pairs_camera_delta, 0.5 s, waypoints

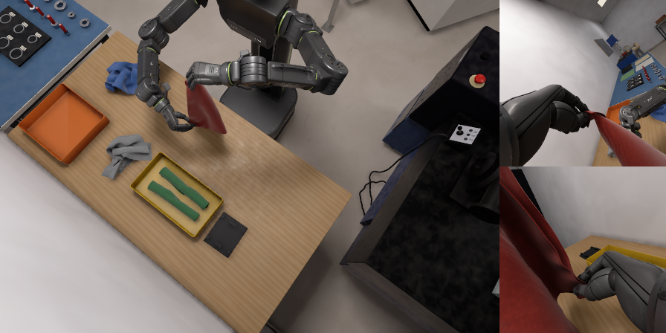R -217 -158 1180, 84 16 52, -1 96 -28, 0, tips 13 33 105, 18 42 106, 3 38 105, -11 38 102, -23 40 92. L -166 -257 922, -56 17 81, 82 25 51, 0, tips 13 -44 101, 20 -50 107, 4 -36 101, -11 -39 102, -23 -40 92. Base. Camera 2095, 0 -28 -96

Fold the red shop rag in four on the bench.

R: position x=-48 y=-33 z=-27 rotation rx=+1.1 ry=-8.9 rz=+12.7 thumb thumb_x=+6 thumb_y=+40 thumb_z=-25 index index_x=-4 index_y=-22 index_z=-12 middle middle_x=+1 middle_y=-11 middle_z=-6 ring ring_x=+0 ring_y=+1 ring_z=+0 little little_x=+0 little_y=+0 little_z=+0 | L: position x=+4 y=+22 z=-16 rotation rx=+0.8 ry=+0.4 rz=-8.1 thumb thumb_x=+4 thumb_y=-26 thumb_z=-18 index index_x=-4 index_y=+27 index_z=-13 middle middle_x=-1 middle_y=+1 middle_z=-1 ring ring_x=+0 ring_y=+0 ring_z=+0 little little_x=+0 little_y=+0 little_z=+0 | base forward=+0 left=+0 turn_left=+0.0
